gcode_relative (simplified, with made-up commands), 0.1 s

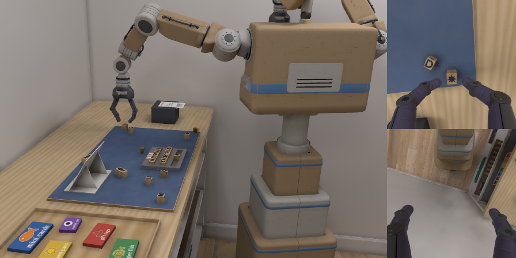R 347 -12 351, 0 0 -100, 0 100 0, 126, tips 0 -74 146, 0 74 147. L 257 661 55, 0 0 -100, 35 94 0, 34, tips 0 26 146, 0 -25 146. Base. Camera -1419 588 629, 93 -12 -35, -12 -99 2

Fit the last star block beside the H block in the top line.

G4 P0
